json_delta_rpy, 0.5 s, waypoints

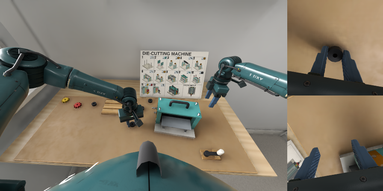R 516 -343 106, -10 2 -99, -98 14 10, 62. L 407 74 26, 1 1 -100, -31 95 1, 28. Base. Camera 111 3 539, 71 2 -71, 3 -100 0

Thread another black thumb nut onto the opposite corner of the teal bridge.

{"right": {"position": {"x": 55.3, "y": 36.2, "z": 0.1}, "rotation": {"roll": 0.9, "pitch": -1.5, "yaw": 10.7}, "grip": 0.36}, "left": {"position": {"x": 0.0, "y": 0.0, "z": 0.4}, "grip": 0.00}, "base": {"forward": 0.0, "left": 0.3, "turn_left": 0.0}}
